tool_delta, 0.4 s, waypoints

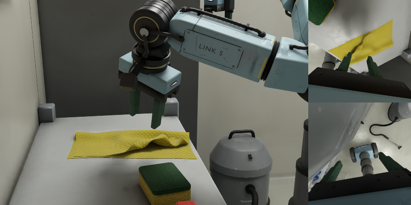R 204 181 1331, 0 100 0, 61 0 79, 110. L -20 268 782, -10 93 35, -77 -29 56, 46. Camera 1314, 0 29 96, 100 1 0

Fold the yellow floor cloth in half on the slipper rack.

R500500500 L493517508515517465505
